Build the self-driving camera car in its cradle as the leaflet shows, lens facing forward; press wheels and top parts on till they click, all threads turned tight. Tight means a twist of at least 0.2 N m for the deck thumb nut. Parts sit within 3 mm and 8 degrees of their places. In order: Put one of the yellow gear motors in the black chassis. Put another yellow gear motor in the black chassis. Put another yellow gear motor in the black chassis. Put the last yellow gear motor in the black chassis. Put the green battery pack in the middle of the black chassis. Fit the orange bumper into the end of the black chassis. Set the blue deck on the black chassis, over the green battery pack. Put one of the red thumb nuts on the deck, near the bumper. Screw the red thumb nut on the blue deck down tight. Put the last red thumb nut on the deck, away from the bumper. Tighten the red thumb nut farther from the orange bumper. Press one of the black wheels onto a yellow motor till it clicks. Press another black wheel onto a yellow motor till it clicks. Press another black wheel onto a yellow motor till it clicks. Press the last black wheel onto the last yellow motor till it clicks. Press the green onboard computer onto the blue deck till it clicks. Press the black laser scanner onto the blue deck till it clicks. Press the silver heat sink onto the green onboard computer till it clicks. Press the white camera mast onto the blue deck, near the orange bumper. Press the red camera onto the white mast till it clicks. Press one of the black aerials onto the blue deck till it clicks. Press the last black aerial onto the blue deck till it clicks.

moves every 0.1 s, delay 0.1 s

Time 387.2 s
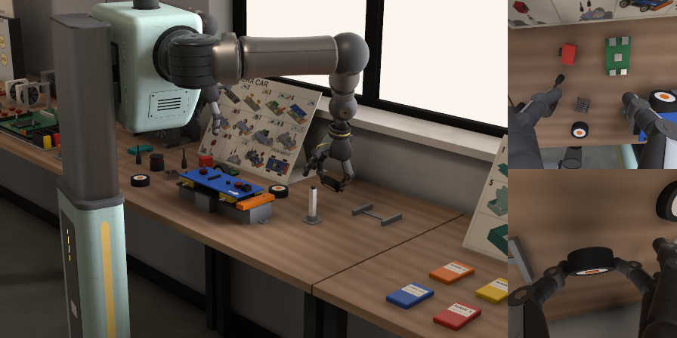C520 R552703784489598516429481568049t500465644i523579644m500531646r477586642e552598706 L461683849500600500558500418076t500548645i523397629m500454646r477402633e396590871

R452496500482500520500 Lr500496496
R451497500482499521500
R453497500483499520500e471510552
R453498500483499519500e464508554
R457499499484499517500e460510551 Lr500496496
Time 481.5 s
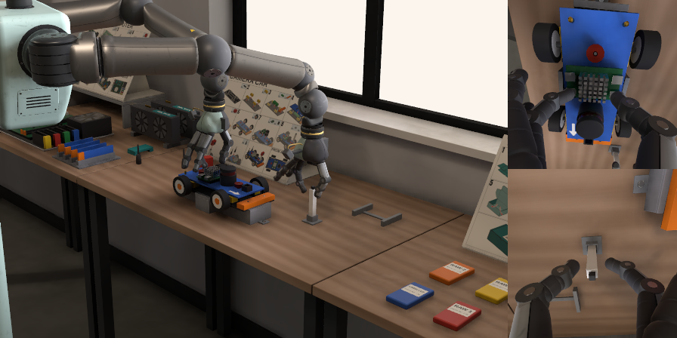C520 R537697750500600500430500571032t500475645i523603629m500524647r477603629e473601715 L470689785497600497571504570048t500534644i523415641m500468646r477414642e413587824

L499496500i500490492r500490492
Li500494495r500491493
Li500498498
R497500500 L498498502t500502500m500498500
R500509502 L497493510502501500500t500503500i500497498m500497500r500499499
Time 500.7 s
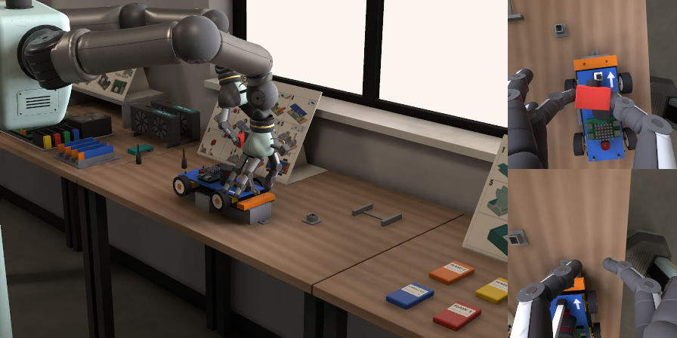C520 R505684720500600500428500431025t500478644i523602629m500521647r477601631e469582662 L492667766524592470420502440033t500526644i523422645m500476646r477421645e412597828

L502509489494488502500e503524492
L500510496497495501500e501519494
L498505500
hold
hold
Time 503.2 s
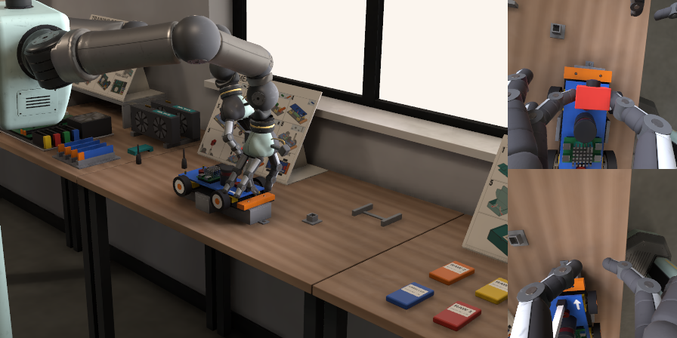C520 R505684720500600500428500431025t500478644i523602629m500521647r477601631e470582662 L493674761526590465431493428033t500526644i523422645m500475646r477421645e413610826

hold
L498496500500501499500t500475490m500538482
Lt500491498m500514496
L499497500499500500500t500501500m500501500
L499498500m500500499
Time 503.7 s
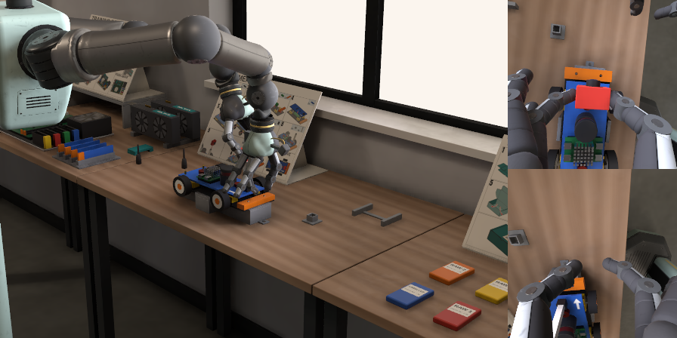C520 R505683720500600500428500431025t500478644i523602629m500521647r477601631e469582662 L493674761526590466430494429035t500527644i523422645m500475646r477421645e413609826

Lm500500499
L498499500t500500499m500500499
L498493500t500502500m500498500
L498484501t500507500i500492496m500494500r500492496
L498479501t500508500i500484491m500493500r500486492
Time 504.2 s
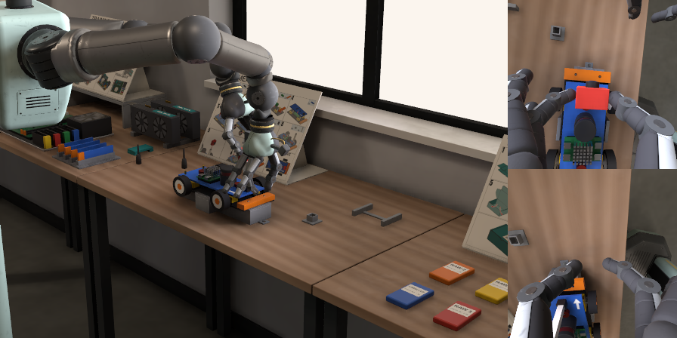C520 R505684720500600500428500431025t500478644i523602629m500521647r477601631e469582662 L494672761526590465430493429040t500530644i523422645m500472646r477421645e413609826

L498479501t500505500i500483490r500486492
L498488500i500485490m500498501r500487491
Li500490492r500489492
Li500494495r500492493
L498499501i500496497r500495496
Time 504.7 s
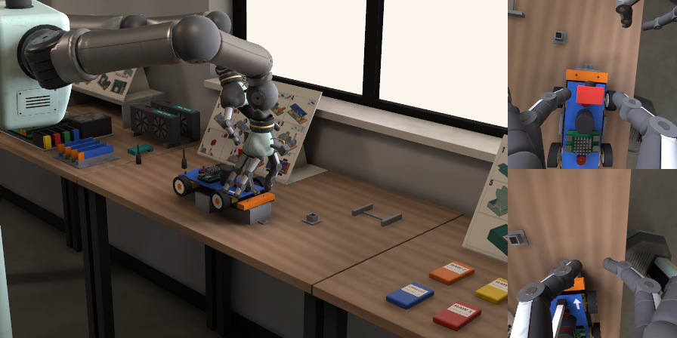C520 R505684720500600500428500431025t500478644i523602629m500521647r477601631e470582662 L494665761526590465430493429052t500535644i523401632m500466647r477401632e413605826

hold
hold
hold
L498499501
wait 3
L491497509501504499500t500497501m500504500
L484496519501507498500t500496501m500506500
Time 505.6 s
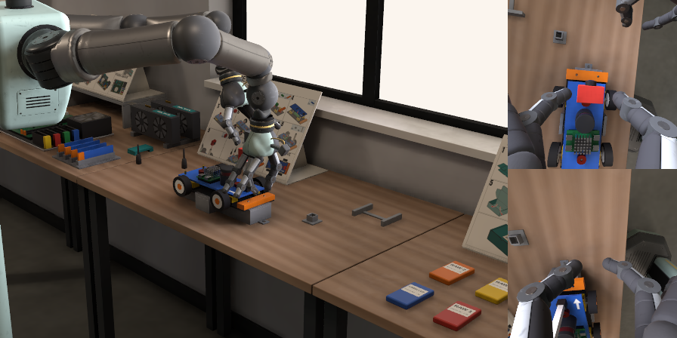C520 R505684720500600500428500431025t500478644i523602629m500521647r477601631e470582662 L494665761526590465430493429051t500535644i523397629m500466647r477398629e413605826

L476502530501509498500e485503532
L470510538502509499500t500495500m500505500
L469513541504507500500m500506498
L469513539504504501500t500487497i500502502m500519494r500502502e479497532
L468513538504502502500t500498500i500500499m500501500r500500499e477488532
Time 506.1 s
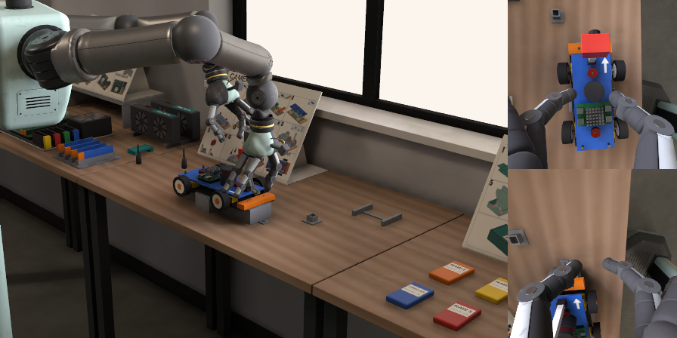C520 R505683720500600500428500431025t500478644i523602629m500521647r477601631e469582662 L481668778523591465420498440039t500530645i523397629m500474647r477398629e404608843

L468513540505501503500m500495502e478487528
L468513540505500503500e477494525
L467513540505500503500i500498498r500498498e476494524
L467512539505501503500i500498498r500498498e476489522
L467512539505501503500
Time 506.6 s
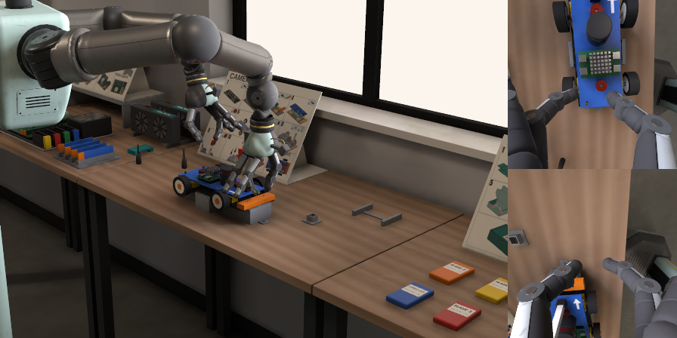C520 R505684720500600500427500431025t500478644i523602629m500521647r477601631e469582662 L463676799519595473419499441035t500527645i523401633m500474647r477401633e389603860

L468512538505501503500
L467513539505502503500i500498498r500498498
L467512539505502503500i500495496e474493516
L467512540504502503500e473488516
L467511539504502503500i500494494e473495514
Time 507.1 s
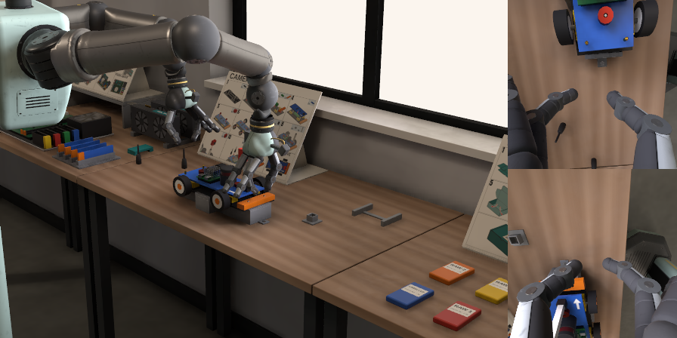C520 R505684720500600500428500431025t500478644i523602629m500521647r477601631e469582662 L445684821513597482418500443036t500528645i523403634m500474647r477404634e374600870

L466512539504502503500i500497497e472499513
L467511538504502503500i500497497
L466512539505503503500
L466511539505503503500
L466511539505502503500
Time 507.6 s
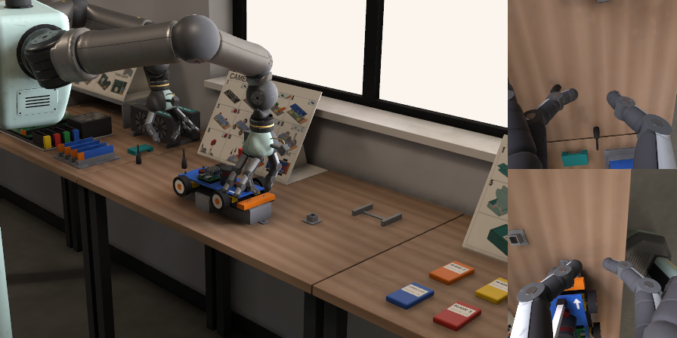C520 R505684720500600500428500431025t500478644i523602629m500521647r477601631e470582662 L427690842507599489415500447036t500528645i523400631m500474647r477404635e357599877

L466511539504502503500
L466511538504502503500e474501505
L466511537505502503500e475500503
L468510535505502502500e477500503
L477511525503502502500
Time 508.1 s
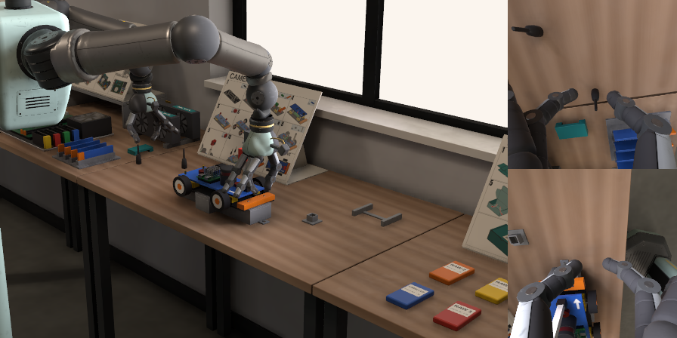C520 R505684720500600500428500431025t500478644i523602629m500521647r477601631e469582662 L409697864501600497413500450036t500528645i523400631m500474647r477404635e340600881

L486512515502501501500r500496497
L494508506
L498502501
Lr500496496
Lr500496497
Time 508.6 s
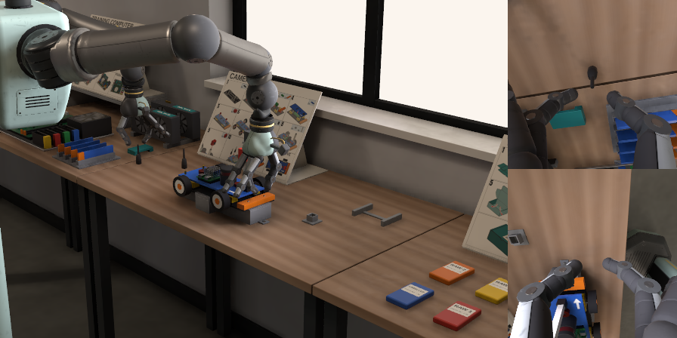C520 R505684720500600500428500431025t500478644i523602629m500521647r477601631e470582662 L402701872500600500412500452036t500528645i523400631m500474647r477401632e335601881

Lr500496496
Lr500497497
L500499499
L501499498
hold
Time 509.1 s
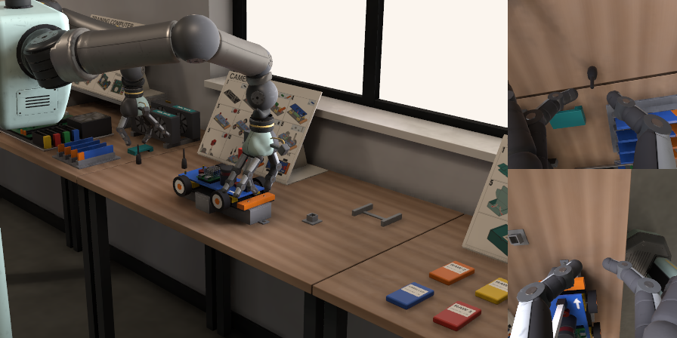C520 R505683720500600500428500431025t500478644i523602629m500521647r477601631e470582662 L402701871500600500412500452036t500528645i523399631m500474647r477398629e335601881

hold
hold
L501509497t500496500i500498498m500504500
L502520495500500501500t500495500m500505500
L502526495t500495500m500505500
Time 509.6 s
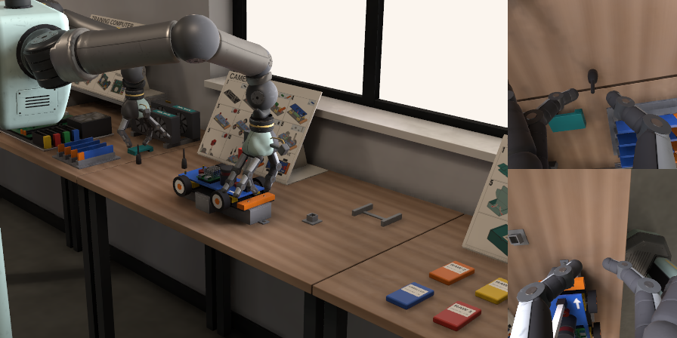C520 R505683720500600500428500431025t500478644i523602629m500521647r477601631e470582662 L403704870500600500412500452033t500526645i523400631m500476647r477397629e336602881

L501526498501500500500t500495500m500505500
L499519499t500495500m500505500
L499511499t500495500m500505500
L499504499t500495500m500506500
Lt500495500m500506500
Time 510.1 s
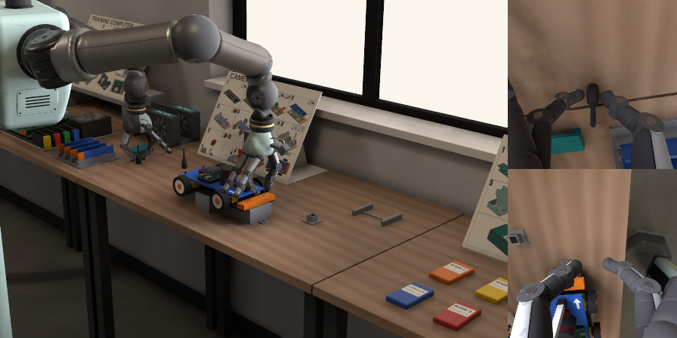C520 R505683720500600500428500431025t500478644i523602629m500521647r477601631e470582662 L403715870499600500412499452018t500519645i523400632m500483647r477397629e340607880

Lt500495500m500506500
Lt500494498m500510496r500501501
L500497500t500482492i500501500m500528485r500505504
L501487498500504500500t500471483i500503503m500542470r500506505
L502476494500508500500t500469481i500505504m500544467r500506505
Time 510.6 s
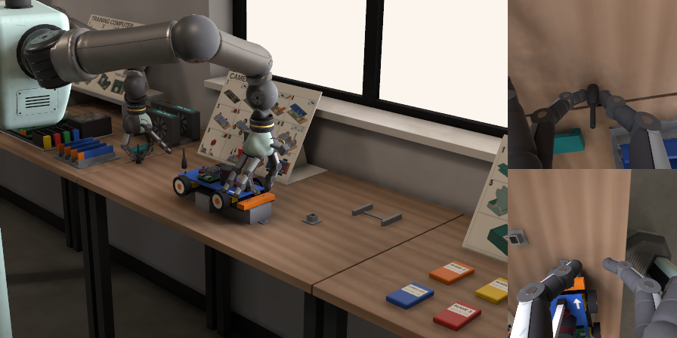C520 R505683720500600500427500431025t500478644i523602629m500521647r477601631e470582662 L403714870499600501412499453011t500516645i523402634m500487646r477400631e340607880

L505474489500516500500t500468481i500505504m500545467r500506505e506488500
L508478484500524500500t500469482i500505504r500507505e511488500
L510484482500527500500t500470482i500505503m500545466r500507505
L509489482500528501500r500507504
L510490483500528501500i500503502r500507504
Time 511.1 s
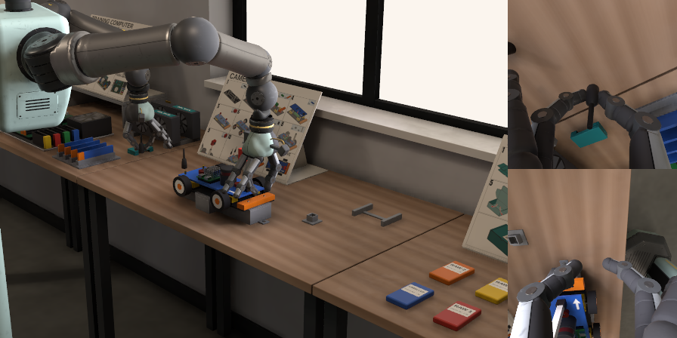C520 R505683720500600500428500431025t500478644i523602629m500521647r477601631e469583661 L407703863500600501401500489010t500514644i523410639m500487646r477410639e342602880

L509492482500528501500i500505503r500507504
L509492482500527500500r500507504
L509492483500527500500
L509492483500527500500e517492497
L509492483500527501500i500502501r500503501
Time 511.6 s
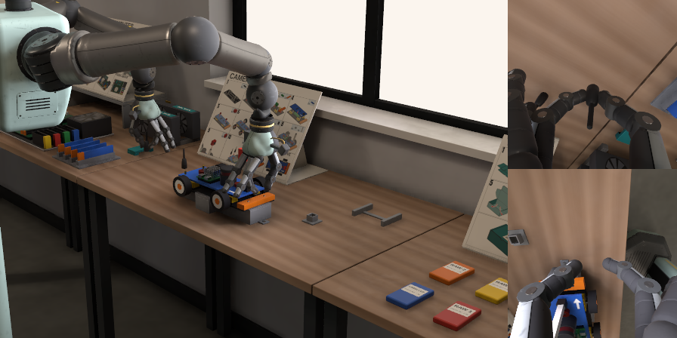C520 R505683720500600500428500431025t500478644i523602629m500521647r477601631e469583661 L413699853499600501409499542010t500514644i523415642m500487646r477419644e350599879

L509493483500527501500
L509494483500528500500
L509494484500528500500i500502501r500501500
L507495486500527500500
L507496486500528500500
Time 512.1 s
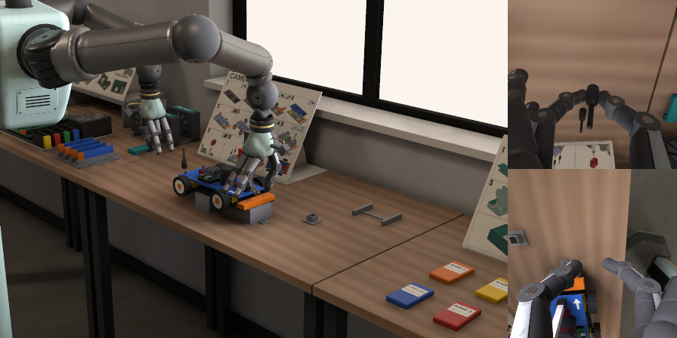C520 R505684720500600500428500431025t500478644i523602629m500521647r477601631e470582662 L418695844499600501443498582010t500514644i523418643m500487646r477422645e359596877

L507497486500528500500e516494493
L507497486501527501500
L507496486501528501500
L507496486500528500500
L507497487500527500500
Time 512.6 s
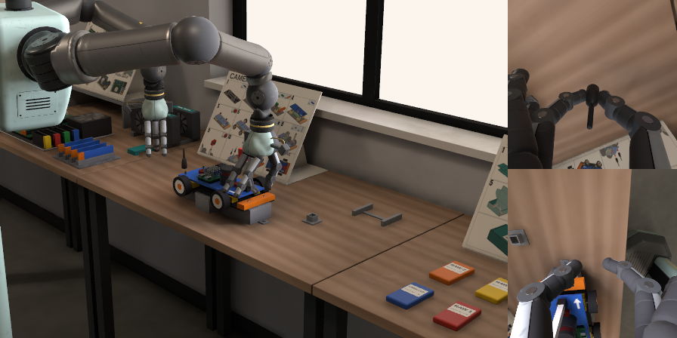C520 R505683720500600500428500431025t500478644i523602629m500521647r477601631e469582661 L423694837499600503493497600010t500514644i523418644m500487646r477423645e367593873

L507497487500527501500
L507497486500528501500e517494491
L507497486500528501500e515493492
L507497486500528500500e514493491
L506497487500528500500e514495490
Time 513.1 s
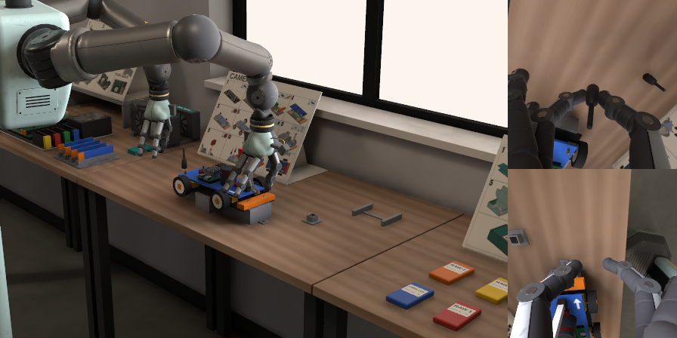C520 R505684720500600500428500431025t500478644i523602629m500521647r477601631e470582662 L427693830499600503544498590010t500514644i523418644m500487646r477423645e375591870

L507496487500527500500
L507497486500528501500
L507497486500528501500
L507496487500528501500
L507497487500528500500
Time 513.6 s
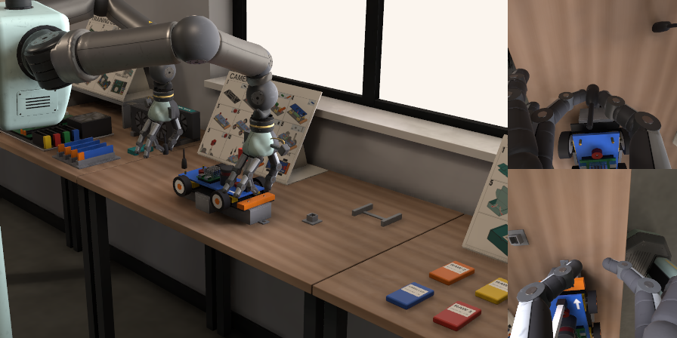C520 R505684720500600500428500431025t500478644i523602629m500521647r477601631e469582662 L432691822499600503584499555010t500514644i523418644m500487646r477423645e382588865

L506497487500527500500
L506497487501527501500
L506497487501528501500
L507497486500528501500e513492487
L507497486500528501500
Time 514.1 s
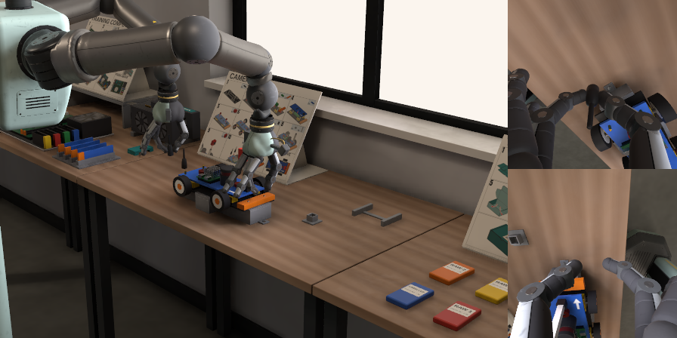C520 R505684720500600500428500431025t500478644i523602629m500521647r477601631e469582662 L436690815499600504600501505010t500514644i523418644m500487646r477423645e389585859

L507496487500528501500
L506497487500528501500
L507497487500528500500
L507497487500528500500
L506496487500527501500
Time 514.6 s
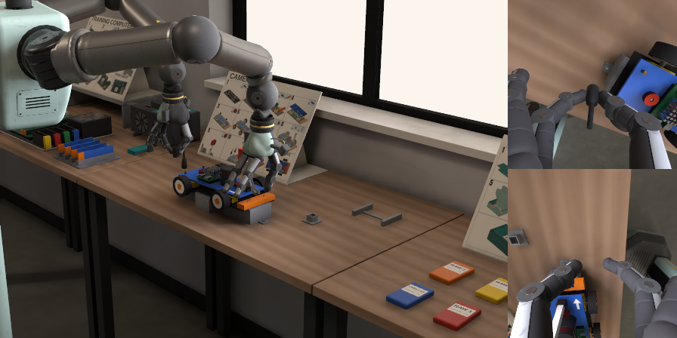C520 R505684720500600500428500431025t500478644i523602629m500521647r477601631e469582662 L440689808500600504588502453010t500514644i523418644m500487646r477423645e395582852

L506497487500527501500
L506497487500528501500
L506497487500528501500e511491482
L507496486500528501500e510491483
L507496487500528501500e510494483
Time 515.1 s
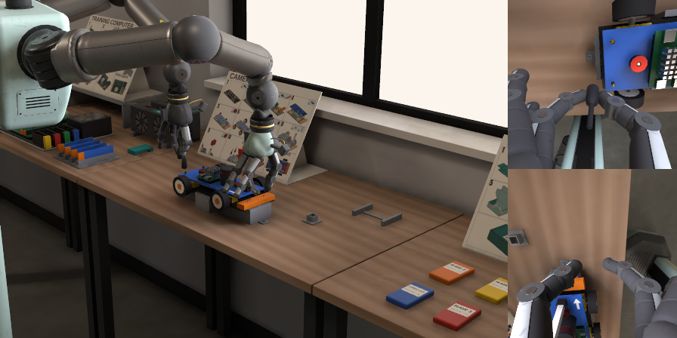C520 R505683720500600500428500431025t500478644i523602629m500521647r477601631e469582662 L445687801500600504552504415010t500514644i523418644m500487646r477423645e400578844

L506497487500527501500
L506499487500526501500
L506502488500525501500
L503508492500518500500
L501513496500509500500
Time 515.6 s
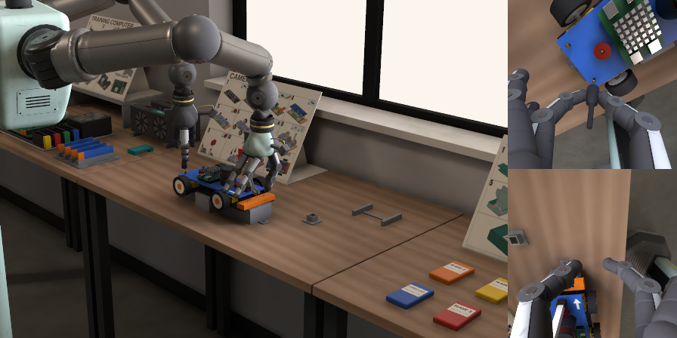C520 R505684720500600500428500431025t500478644i523602629m500521647r477601631e470582662 L449688794499600505506505400010t500514644i523418644m500487646r477423645e405575836

L499509499500503500500
hold
hold
hold
hold
hold
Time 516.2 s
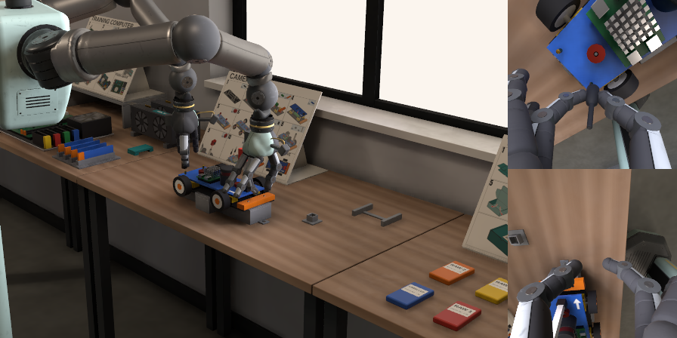C520 R505684720500600500428500431025t500478644i523602629m500521647r477601631e470582662 L449691793499600505501505400010t500514644i523418644m500487646r477423645e406577834

L499500501
L498500502
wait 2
L499499500
hold
L498502501
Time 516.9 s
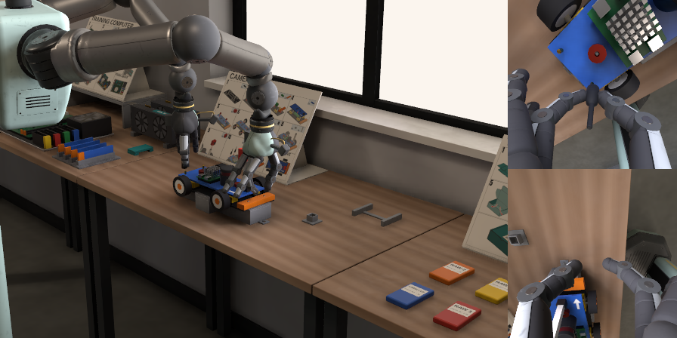C520 R505684720500600500428500431025t500478644i523602629m500521647r477601631e470582662 L449691793500600505501505400010t500514644i523418644m500487646r477423645e406577834

L497507502
L496509502500500501500
L497509501
L499506500
L499502500
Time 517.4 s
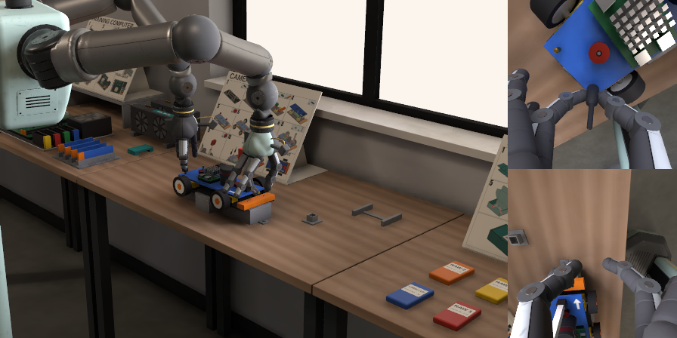C520 R505684720500600500428500431025t500478644i523602629m500521647r477601631e470582662 L448695794498600505501505400010t500514644i523418644m500487646r477423645e407579834

hold
hold
L499503500
L499507500
L499509500
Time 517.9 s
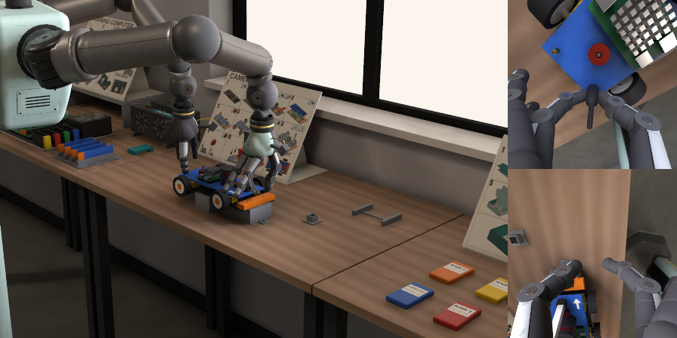C520 R505684720500600500428500431025t500478644i523602629m500521647r477601631e470582662 L448697794498600505501505400010t500514644i523418644m500487646r477423645e407580834

L499509501
L498509501t500471484i500502500m500546466
Lt500471483m500546467
L499502501i500502501
L499496501i500502501
